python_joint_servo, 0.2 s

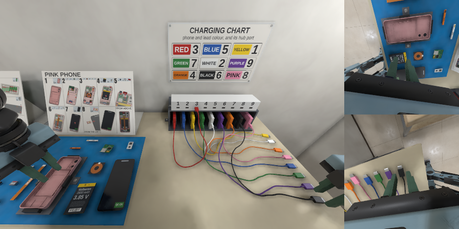R joints 128 96 -97 129 -90 93 -51, 338 -444 37, -2 -1 -100, -100 10 1, 25. L joints 150 74 -104 132 -73 96 -52, 364 320 127, 0 0 -100, 94 -34 0, 21. Torso joints 360. Base. Head 0 37. Camera 217 0 425, 80 0 -61, 0 -100 0
right.servo_j([2.242, 1.676, -1.687, 2.257, -1.566, 1.615, -0.892])
right.gripper.move(0.025)
left.servo_j([2.625, 1.290, -1.808, 2.309, -1.282, 1.676, -0.903])
left.gripper.move(0.021)
torso.move(0.360)
base.move(0.000, 0.000, 0.000)
head.move(0.000, 0.650)

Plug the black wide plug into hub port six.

right.servo_j([2.209, 1.672, -1.709, 2.260, -1.598, 1.571, -0.911])
